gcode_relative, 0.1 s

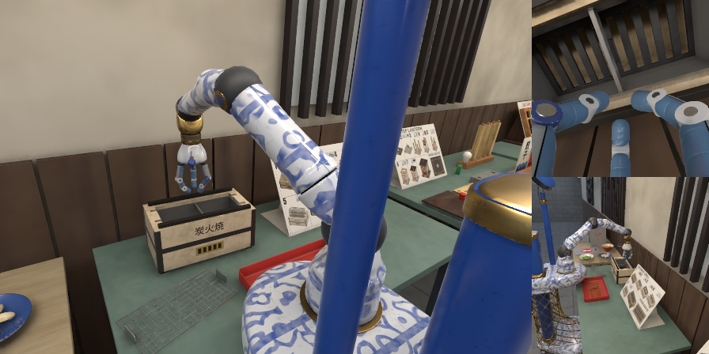R 624 86 200, 0 -1 -100, 78 63 -1, 25, tips 0 -20 147, 17 10 147, -18 10 147. Base. Camera -251 401 625, 77 -51 -38, -54 -84 5

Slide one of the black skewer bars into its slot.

G91 G1 X5.8 Y-0.6 Z2.8 A-0.1 B-0.2 C-6.9 S24.9
